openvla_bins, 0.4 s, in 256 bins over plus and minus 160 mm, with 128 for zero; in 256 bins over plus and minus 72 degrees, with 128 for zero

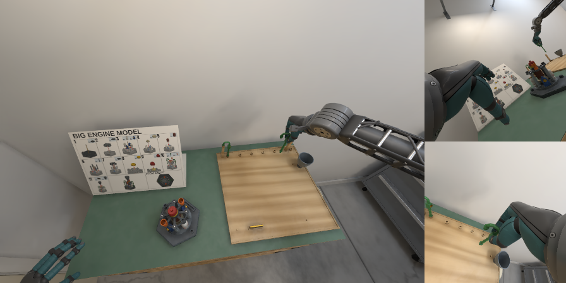R 302 -15 634, 0 62 79, 6 -78 62, 2, tips 15 34 124, 16 57 126, 7 45 63, -10 42 56. L -390 345 457, 34 -13 93, -27 93 23, 96, tips 15 12 123, 21 -106 124, 4 -106 125, -13 -107 122. Base. Camera 722, 0 -62 -78

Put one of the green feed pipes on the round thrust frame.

69 164 99 128 135 136 0 128 128 128 128 128 128 128 128 128 128 128 128 128 128 128 128 128 128 255 128 128 128 128 128 128 128 128 128 128 128 128 128 128 128
